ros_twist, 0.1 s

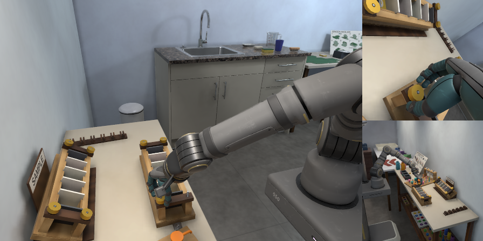R 498 -96 89, -1 0 -100, 38 -93 -1, 35, tips 13 15 104, 20 63 105, 5 63 105. Base. Camera 586 360 540, -27 -86 -44, -96 29 1

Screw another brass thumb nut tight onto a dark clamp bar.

twist: {linear: {x: 0.096, y: -0.025, z: -0.002}, angular: {x: 0.01, y: -0.01, z: 0.22}}
gripper: {position: 0.035}
thumb: {thumb_x: 0.000, thumb_y: 0.000, thumb_z: 0.000}
index: {index_x: 0.000, index_y: 0.000, index_z: 0.000}
middle: {middle_x: 0.000, middle_y: 0.000, middle_z: 0.000}
cmd_vel: {linear: {x: 0.000, y: 0.000}, angular: {z: 0.00}}
